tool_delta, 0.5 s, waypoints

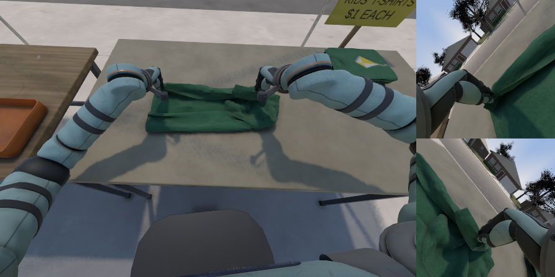R 173 362 371, -3 98 19, -14 -19 97, 0, tips 13 33 105, 18 42 105, 3 40 106. L -164 408 422, 2 96 27, -7 27 -96, 0, tips 13 -34 106, 18 -43 106, 3 -41 105. Base. Head -6 49. Camera 452, 2 89 46, 100 -2 0

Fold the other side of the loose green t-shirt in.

R503476526497501498501t505537476i497475485m502485491 L501510508505500500500t506458474i496527484m502513492 B500500500 E499500
